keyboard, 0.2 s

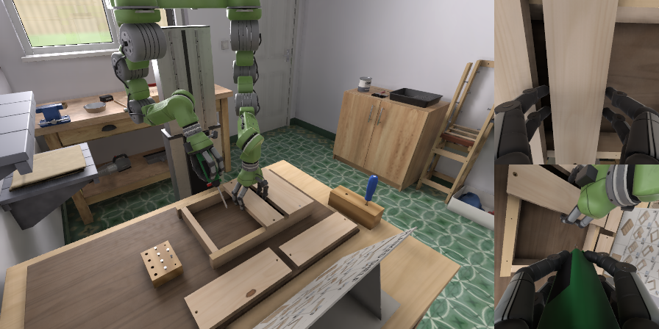R -123 475 721, 36 88 -32, 70 -48 -53, 19, tips 20 -17 144, 18 18 146, -18 16 145, -18 -17 145. L 6 625 771, 0 100 1, -82 1 -57, 83, tips 19 49 146, 18 -50 147, -18 -50 147, -18 50 147. Base. Camera 700, -1 52 86, 100 1 0

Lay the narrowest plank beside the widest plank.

R> x15 L> a1 r1 i1 l2
